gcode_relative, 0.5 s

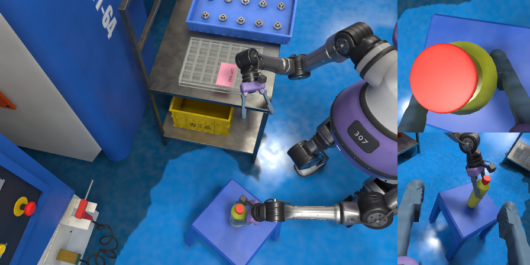R 409 -281 888, 33 84 -42, 93 -36 0, 92. L 628 -60 608, 39 -45 -80, -75 -66 0, 64. Camera 884 158 1989, -20 -40 -89, -85 52 -4

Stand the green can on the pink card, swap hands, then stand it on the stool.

T2 G91 G1 X0.1 Y2.8 Z-10.9 A0.0 B0.0 C0.0 S44.7
